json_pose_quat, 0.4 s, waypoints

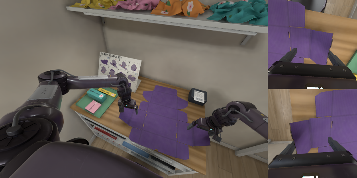R 506 -237 76, -2 12 -99, -13 98 12, 110. L 448 227 76, 1 -11 -99, -13 99 -11, 110. Base. Camera 126 35 725, 61 29 -74, 43 -90 0
{"right": {"position": [0.506, -0.237, 0.076], "rotation": [0.006, 0.064, -0.996, -0.061], "gripper": 0.110}, "left": {"position": [0.448, 0.227, 0.076], "rotation": [0.004, -0.064, 0.996, -0.057], "gripper": 0.110}, "base": [0.000, 0.000, 0.000]}

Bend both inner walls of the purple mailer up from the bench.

{"right": {"position": [0.501, -0.191, 0.099], "rotation": [0.011, 0.063, -0.990, -0.125], "gripper": 0.073}, "left": {"position": [0.454, 0.179, 0.098], "rotation": [0.008, -0.064, 0.990, -0.123], "gripper": 0.073}}
